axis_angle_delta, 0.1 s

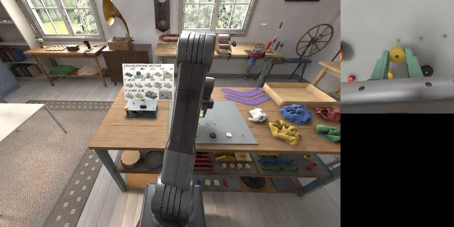R 572 -167 94, 0 0 -100, 2 -100 0, 27. Base. Head 3 41. Camera -84 2 679, 75 3 -66, 5 -100 0

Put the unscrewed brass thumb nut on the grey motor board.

position: -0.1 -0.1 -0.9; rotation: -0.73 -0.18 0.66 0.3; gripper: 0.1
base: 0.0 0.0 0.0
head: -0.1 0.0
